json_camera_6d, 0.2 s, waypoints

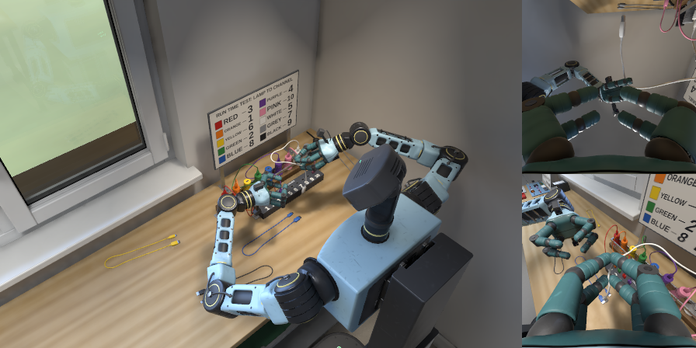R 140 -40 1510, -86 43 29, -8 -67 74, 0, tips 19 -3 132, 19 8 133, -19 6 132, -19 -6 132. L 86 36 1474, 88 -32 35, -47 -61 63, 24, tips 19 20 109, 19 -20 109, -19 -19 109, -19 19 109. Base. Camera 1294, -2 -71 -70
{"right": {"position": [0.140, -0.040, 1.510], "rotation": [-0.510, -0.613, -0.603, -0.079, -0.665, 0.742], "gripper": 0.000, "thumb": [0.019, -0.003, 0.132], "index": [0.019, 0.008, 0.133], "middle": [-0.019, 0.006, 0.132], "ring": [-0.019, -0.006, 0.132]}, "left": {"position": [0.086, 0.036, 1.474], "rotation": [-0.012, 0.722, 0.692, -0.471, -0.614, 0.633], "gripper": 0.024, "thumb": [0.019, 0.020, 0.109], "index": [0.019, -0.020, 0.109], "middle": [-0.019, -0.019, 0.109], "ring": [-0.019, 0.019, 0.109]}, "base": [0.000, 0.000, 0.000]}

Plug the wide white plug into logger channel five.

{"right": {"position": [0.150, -0.058, 1.476], "rotation": [-0.364, -0.600, -0.712, -0.281, -0.658, 0.698], "gripper": 0.000, "thumb": [0.019, 0.009, 0.126], "index": [0.019, -0.011, 0.124], "middle": [-0.019, -0.010, 0.124], "ring": [-0.019, 0.010, 0.125]}, "left": {"position": [0.086, 0.036, 1.475], "rotation": [-0.014, 0.721, 0.692, -0.472, -0.615, 0.632], "gripper": 0.023, "thumb": [0.019, 0.020, 0.109], "index": [0.019, -0.020, 0.109], "middle": [-0.019, -0.019, 0.109], "ring": [-0.019, 0.019, 0.109]}, "base": [0.000, 0.000, 0.000]}
